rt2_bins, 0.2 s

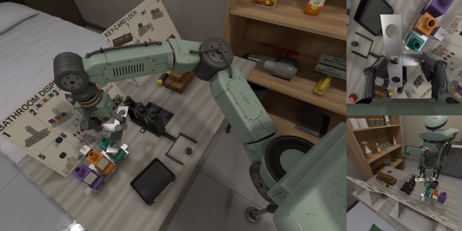R 669 280 979, 0 -1 -100, 66 75 -1, 84. Base. Camera 258 271 1509, 48 -28 -83, -61 -79 -9

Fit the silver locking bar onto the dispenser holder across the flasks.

0 129 166 124 127 130 82 92 128 128 128
